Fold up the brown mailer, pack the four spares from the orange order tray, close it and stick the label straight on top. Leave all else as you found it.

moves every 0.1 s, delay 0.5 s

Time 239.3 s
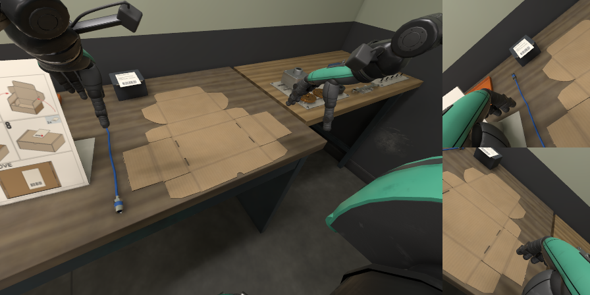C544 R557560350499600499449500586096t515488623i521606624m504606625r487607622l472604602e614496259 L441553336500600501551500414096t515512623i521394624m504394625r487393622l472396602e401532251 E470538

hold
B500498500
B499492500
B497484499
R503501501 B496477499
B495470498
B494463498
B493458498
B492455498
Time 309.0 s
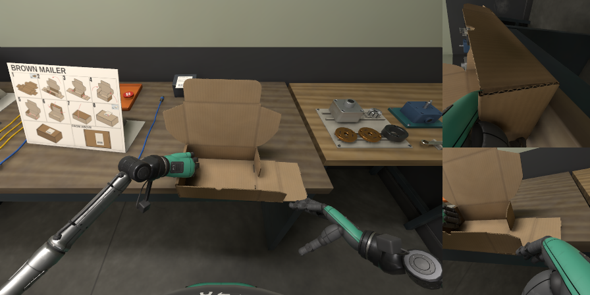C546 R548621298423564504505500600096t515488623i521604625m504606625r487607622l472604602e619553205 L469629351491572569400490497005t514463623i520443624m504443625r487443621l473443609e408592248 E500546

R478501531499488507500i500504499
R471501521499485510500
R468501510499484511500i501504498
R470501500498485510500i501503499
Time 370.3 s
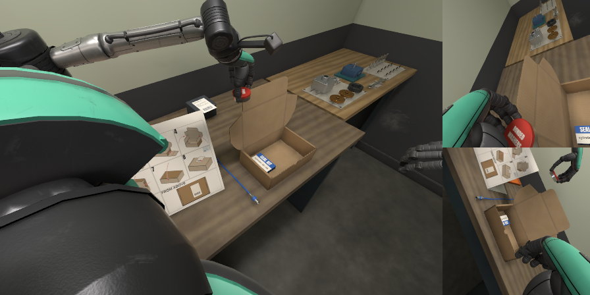C545 R622587318510594534412492546088t515496624i521598626m504598625r488599622l472599605e596566228 L517566372506600506456508411046t515484624i521424625m504423625r488431622l473428609e418530330 E546546

L536542503499511502500
L535543505500511502500
L534545506500511502500
L532546506499510501500
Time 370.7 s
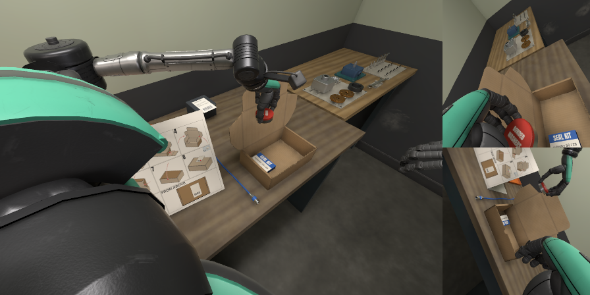C545 R622587317510594533412493546088t515496624i521598626m504598625r488599622l472599605e596566227 L534580366505600504441506420046t515484624i521424625m504423625r488431622l473428609e429534337 E546546

L528548506499509501500
L523550506500507501500e529519498
L517551505500505501500e527518496
L511552504501503500500e522519494
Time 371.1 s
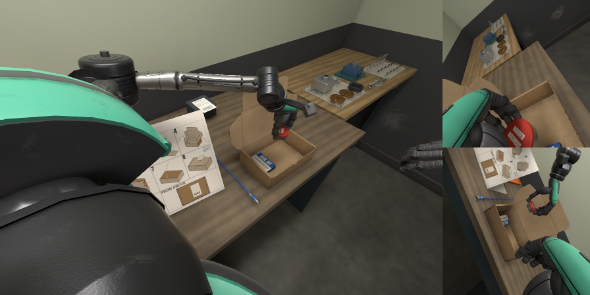C545 R622587317510594534412493547088t515496624i521598626m504598625r488599622l472599605e596566227 L550598367503600501428503431046t515484624i521424625m504423625r488431622l473428609e444542342 E546546

L505549502501502500500e516519493
L501541501e511517494
L499529501e507513495
L499520501e504509496
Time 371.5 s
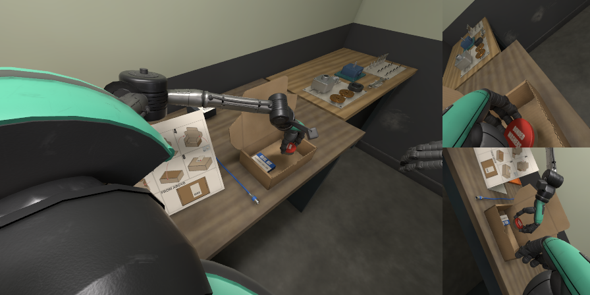C545 R622587317510594534412493547088t515496624i521598626m504598625r488599622l472599605e596566227 L561619369500600500420500440046t515484624i521424625m504423625r488431622l473428609e458551343 E546546

L499512501e503505497
L499508501
L500504500
hold
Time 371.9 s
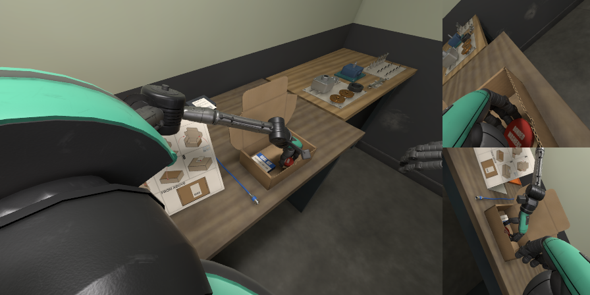C545 R622587318510594534412492546088t515496624i521598626m504598625r488599622l472599605e596566227 L564638370499600500418499442046t515484624i521424625m504423625r488431622l473428609e466558340 E546546

hold
Lt501485498i500510499m500507499
Lt500495500i500503500m500502500
Lt500501500i500499500m500499500r500499500l500499500
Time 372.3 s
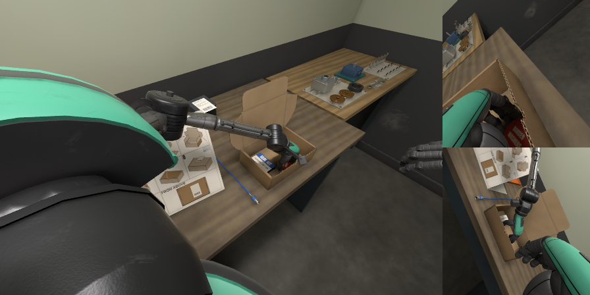C545 R622587318510594534412492546088t515496624i521598626m504598625r488599622l472599605e596566227 L564643370500600500418500442046t515484624i521424625m504423625r488431622l473428609e467561339 E546546

Lt500501500m500498500r500498500l500498500
Lt500501500i500498500m500498500r500497500l500497500
Lt500502500i500498500m500498500r500497500l500497500
Lt500505500i500493500m500495500r500493500l500493500
Lm500495500r500488500l500488500
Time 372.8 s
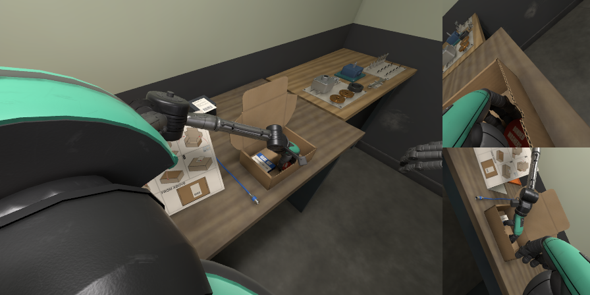C545 R622587318510594534412492546088t515496624i521598626m504598625r488599622l472599605e596566227 L564643370500600500418500442046t515485624i522424626m504423625r488431622l473428609e468561339 E546546

L500499500t500503500r500488500
hold
Ll500498500
hold
L500497500
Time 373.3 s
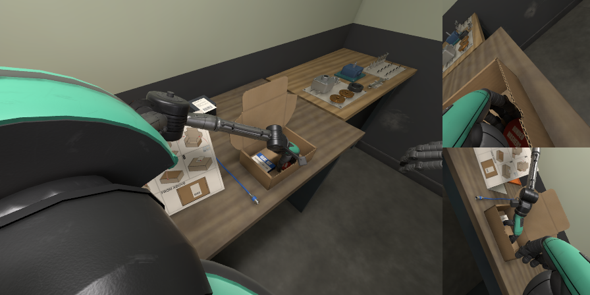C545 R622587318510594534412492546088t515496624i521598626m504598625r488599622l472599605e596566227 L564644370500600500418500442053t515488625i521420626m504419625r488427622l473424609e468561339 E546546

L500487500
L500474500
L499461500
L497452500
